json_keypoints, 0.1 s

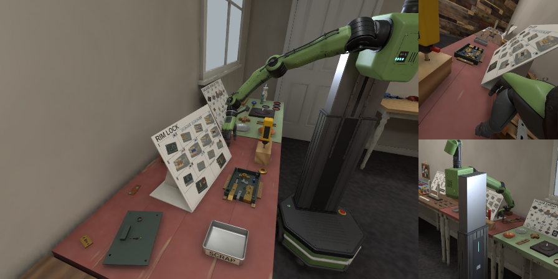R 64 -640 46, 8 18 -98, 93 -37 1, 48, tips 15 3 125, 15 89 126, 6 44 74, -10 40 66. Base. Camera 1051 -653 550, -88 -10 -45, -13 99 3
{"arm": {"points": [54.5, -661.8, 163.3, 32.3, -627.6, 45.4, 95.8, -652.9, 45.9], "thumb": [14.7, 3.1, 124.5], "index": [14.8, 89.4, 125.5], "middle": [6.5, 43.5, 74.0], "ring": [-9.9, 40.1, 66.0]}, "base": [0.0, 0.0, 0.000]}

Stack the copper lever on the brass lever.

{"arm": {"points": [52.5, -673.9, 162.0, 27.5, -642.4, 43.9, 89.3, -671.4, 42.8], "thumb": [14.7, 3.2, 124.5], "index": [14.9, 89.6, 125.5], "middle": [6.4, 43.4, 74.2], "ring": [-9.9, 40.2, 65.7]}, "base": [-0.1, 0.0, 0.001]}
